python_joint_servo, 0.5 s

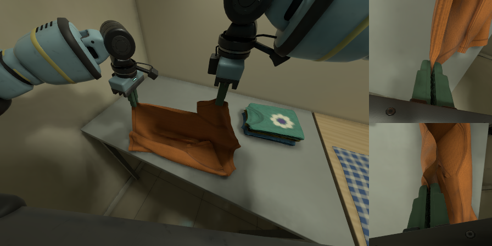R joints 138 21 -86 92 107 -99 -6, 496 -64 1037, 0 1 -100, -98 20 0, 3. L joints 127 39 -87 93 90 -101 -48, 557 236 952, 2 12 -99, -98 20 0, 3. Torso joints 357. Base. Head 6 49. Camera 209 8 1255, 66 7 -75, 10 -99 0
right.servo_j([2.404, 0.371, -1.497, 1.606, 1.861, -1.733, -0.105])
right.gripper.move(0.003)
left.servo_j([2.220, 0.686, -1.526, 1.616, 1.575, -1.763, -0.845])
left.gripper.move(0.003)
torso.move(0.357)
base.move(0.000, 0.000, 0.000)
head.move(0.100, 0.851)

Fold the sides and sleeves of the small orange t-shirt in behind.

right.servo_j([2.485, 0.329, -1.429, 1.611, 2.004, -1.803, 0.033])
right.gripper.move(0.005)
left.servo_j([2.380, 0.739, -1.591, 1.669, 1.729, -1.831, -0.874])
left.gripper.move(0.006)
torso.move(0.358)
